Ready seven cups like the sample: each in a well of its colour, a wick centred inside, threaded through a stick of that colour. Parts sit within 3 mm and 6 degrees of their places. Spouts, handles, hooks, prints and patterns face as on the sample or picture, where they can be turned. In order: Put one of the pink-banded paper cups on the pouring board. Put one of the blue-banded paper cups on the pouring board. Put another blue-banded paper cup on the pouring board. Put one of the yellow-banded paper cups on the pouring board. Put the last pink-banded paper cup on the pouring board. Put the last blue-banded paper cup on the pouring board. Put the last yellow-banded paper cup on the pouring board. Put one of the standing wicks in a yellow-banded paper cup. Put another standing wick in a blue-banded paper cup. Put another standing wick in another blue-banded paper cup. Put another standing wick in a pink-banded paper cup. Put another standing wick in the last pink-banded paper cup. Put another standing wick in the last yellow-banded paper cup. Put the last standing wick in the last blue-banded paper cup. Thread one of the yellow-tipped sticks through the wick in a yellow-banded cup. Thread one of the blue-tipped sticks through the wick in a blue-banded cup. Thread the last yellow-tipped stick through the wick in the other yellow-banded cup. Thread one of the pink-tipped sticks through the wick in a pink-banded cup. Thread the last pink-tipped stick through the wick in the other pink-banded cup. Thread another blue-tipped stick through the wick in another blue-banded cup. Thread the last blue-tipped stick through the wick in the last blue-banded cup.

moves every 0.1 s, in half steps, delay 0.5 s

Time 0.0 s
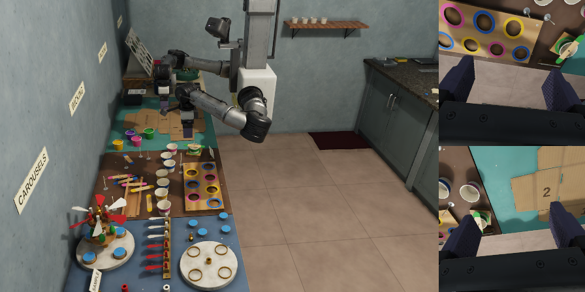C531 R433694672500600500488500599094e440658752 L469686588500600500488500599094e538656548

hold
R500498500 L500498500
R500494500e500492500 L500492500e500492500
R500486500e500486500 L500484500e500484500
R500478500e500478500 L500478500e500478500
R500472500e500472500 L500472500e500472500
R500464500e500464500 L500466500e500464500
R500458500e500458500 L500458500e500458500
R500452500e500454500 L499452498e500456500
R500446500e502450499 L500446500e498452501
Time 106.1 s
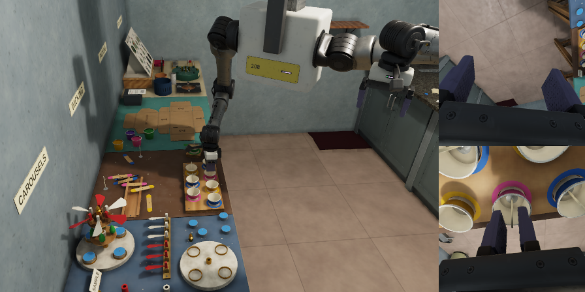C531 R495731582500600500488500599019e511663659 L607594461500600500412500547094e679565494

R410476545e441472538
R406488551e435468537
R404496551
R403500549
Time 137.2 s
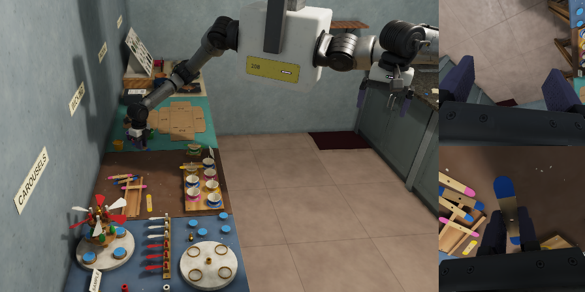C531 R417720606500600500546500589020e466647666 L607594461500600500412500547094e679565494

R597500436500472500500
R597500436500474498500
R597502436500476498500
R598504438500478500500
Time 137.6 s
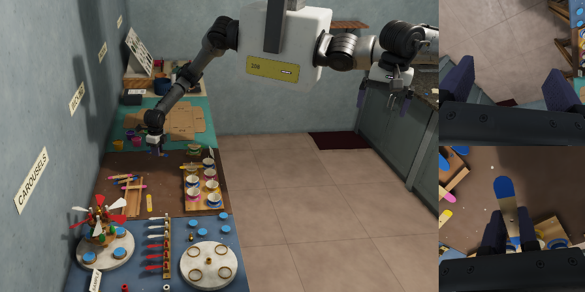C531 R438720592500600500527500596020e470650664 L607594461500600500412500547094e679565494

R594508439500476500500e522536455
R575512452500474500500e511528462
R550518469500476498500e505518472
R525522485500484498500e504510484
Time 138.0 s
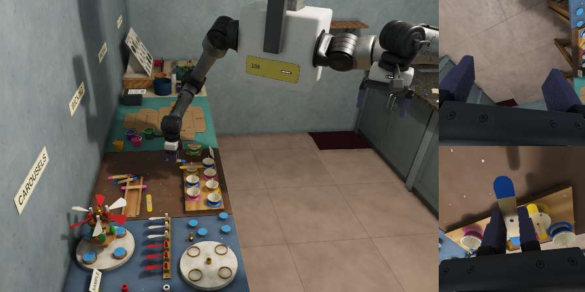C531 R459721579500600500509500600020e474657658 L607594461500600500412500547094e679565494

R509524496e502504491
R500516500
hold
hold
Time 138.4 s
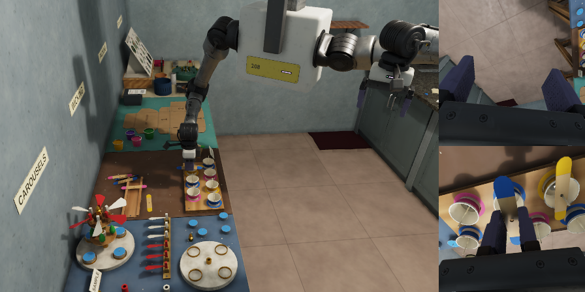C531 R474723569500600500491500600020e477664650 L607594461500600500412500547094e679565494

hold
R500506500
R500510500
R502514500
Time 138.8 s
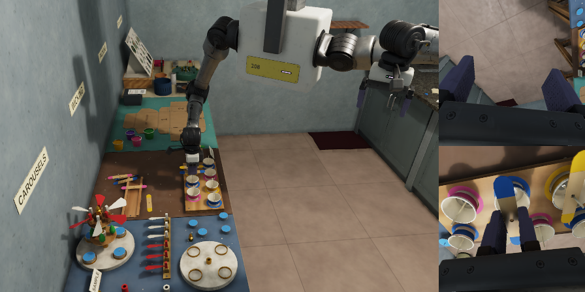C531 R476726568500600500488500599020e478664649 L607594461500600500412500547094e679565494

R500516500
R500524500
R500530502
R502528500
R500520500500500500510
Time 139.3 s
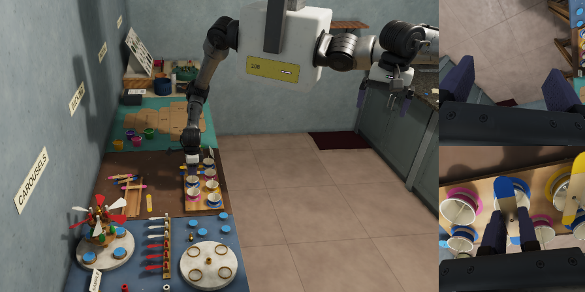C531 R476728569500600500488500599020e478664648 L607594461500600500412500547094e679565494

R498510500500500500508
hold
hold
R500500500
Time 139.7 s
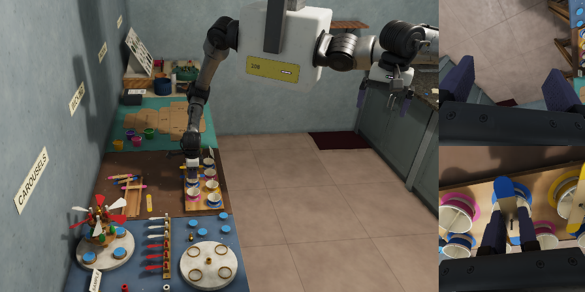C531 R476733569500600500488500599020e479665647 L607594461500600500412500547094e679565494

hold
hold
hold
R500482500
